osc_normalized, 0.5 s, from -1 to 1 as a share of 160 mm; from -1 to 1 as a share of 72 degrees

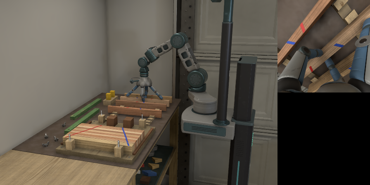R 515 -154 53, 1 0 -100, 8 -100 0, 15, tips 0 -17 158, 124 0 139, 0 17 158, -124 0 138. Base. Camera -253 1741 679, 38 -88 -27, -92 -39 -1

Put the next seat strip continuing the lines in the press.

[0.000, -0.001, 0.100, 0.000, 0.000, 0.000, 1.00, 0.000, 0.102, -0.068, -0.054, 0.000, 0.042, 0.000, -0.145, -0.123, 0.051, 0.000, 0.040, 0.000, 0.000, 0.000]
